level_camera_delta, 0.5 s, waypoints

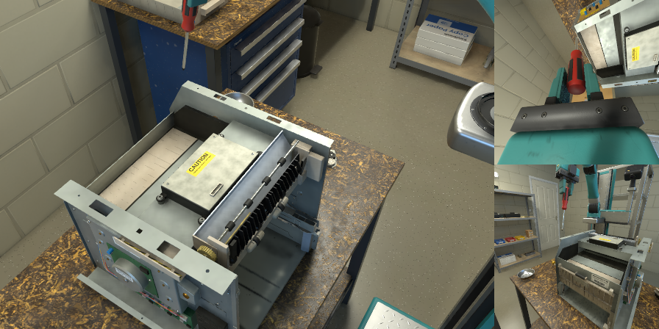R -98 389 771, -19 98 8, 64 19 -74, 27. Camera 941, 0 73 68, 100 0 0

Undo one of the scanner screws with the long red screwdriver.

R534527393486541483490
